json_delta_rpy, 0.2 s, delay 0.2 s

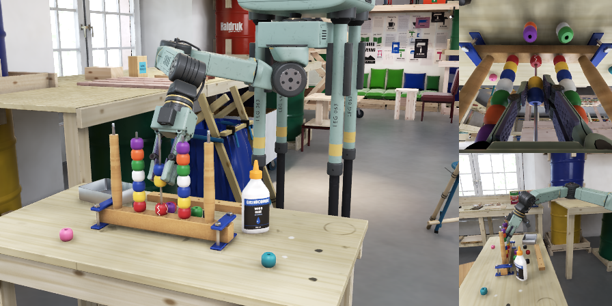R 867 -63 132, 52 2 -85, -4 100 -1, 26. Camera 1731 499 414, -88 -41 -23, -42 91 0

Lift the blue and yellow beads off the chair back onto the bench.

{"arm": {"position": {"x": -0.3, "y": 0.0, "z": 36.5}, "grip": 0.00}}
